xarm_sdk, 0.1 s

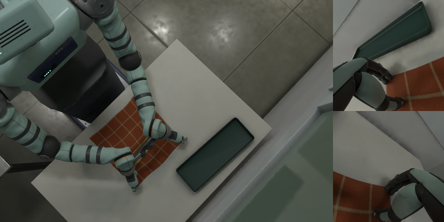R 559 -132 15, 1 -1 -100, 82 -57 1, 39, tips 13 14 105, 17 65 105, 4 65 105. L 563 113 13, 0 0 -100, -85 -52 0, 39, tips 13 -14 104, 18 -65 105, 3 -65 105. Base. Camera 580 39 1451, -9 9 -99, 72 70 0
right.set_servo_cartesian([559.2, -132.0, 15.3, 179.5, 0.1, 55.4])
right.set_gripper_position(409)
right.move_thumb(12.6, 13.7, 104.5)
right.move_index(17.4, 64.7, 105.1)
right.move_middle(3.5, 65.4, 105.2)
left.set_servo_cartesian([562.9, 113.5, 13.5, -179.7, 0.0, -58.7])
left.set_gripper_position(410)
left.move_thumb(12.9, -13.7, 104.4)
left.move_index(17.7, -65.1, 105.3)
left.move_middle(3.4, -65.2, 105.0)
base.move(0.0, 0.0, 0.0)

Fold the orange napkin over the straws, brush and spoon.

right.set_servo_cartesian([559.2, -131.7, 11.9, 179.5, 0.1, 55.4])
right.set_gripper_position(412)
right.move_thumb(12.7, 13.5, 104.5)
right.move_index(17.4, 64.6, 105.1)
right.move_middle(3.5, 64.7, 105.2)
left.set_servo_cartesian([562.4, 113.7, 10.9, -179.8, -0.1, -58.7])
left.set_gripper_position(407)
left.move_thumb(13.0, -13.6, 104.4)
left.move_index(17.4, -65.6, 105.3)
left.move_middle(3.7, -66.0, 105.1)
